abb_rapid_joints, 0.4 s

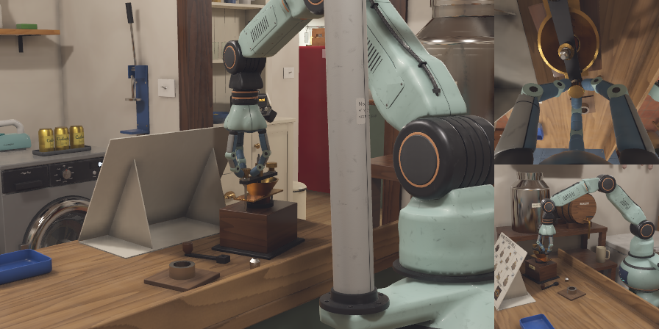R joints -4 34 78 -1 63 -167, 579 34 191, 0 -1 -100, -99 16 0, 19, tips 0 -18 146, 15 9 146, -15 9 146. Torso joints 312. Base. Camera -760 713 457, 88 -45 -17, -45 -89 -1
MoveAbsJ [-3.6,34.2,78.0,-0.9,62.6,-167.0], vmax, fine, tool0;
g_MoveTo 19.3;
Set_thumb [0.0,-18.2,145.6];
Set_index [14.7,8.7,145.9];
Set_middle [-15.3,8.8,145.8];
Set_torso [312.0];
Set_base [0.0,0.0,0.0];

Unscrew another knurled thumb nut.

MoveAbsJ [-3.7,34.0,78.5,-1.2,62.1,-153.1], vmax, fine, tool0;
g_MoveTo 18.8;
Set_thumb [0.0,-19.4,145.7];
Set_index [15.8,9.6,146.0];
Set_middle [-16.4,9.8,145.8];
Set_base [-0.2,0.0,0.0];
